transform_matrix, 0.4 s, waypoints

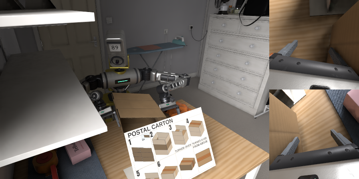R 443 -186 842, 52 18 -84, -7 -97 -25, 109. L 481 206 822, 51 8 -85, -12 -98 -16, 109. Base. Camera 1261 -309 1495, -85 30 -44, 34 94 -2
right matrix: 0.851 -0.071 0.520 0.443 -0.188 -0.966 0.176 -0.186 0.490 -0.248 -0.836 0.842; gripper: 0.109
left matrix: 0.851 -0.115 0.513 0.481 -0.180 -0.980 0.079 0.206 0.494 -0.159 -0.855 0.822; gripper: 0.109
base: 0.000 0.000 0.000

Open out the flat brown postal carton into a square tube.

right matrix: 0.845 -0.066 0.531 0.443 -0.274 -0.906 0.323 -0.177 0.460 -0.418 -0.783 0.869; gripper: 0.110
left matrix: 0.844 -0.118 0.524 0.480 -0.274 -0.933 0.233 0.192 0.461 -0.340 -0.819 0.831; gripper: 0.110
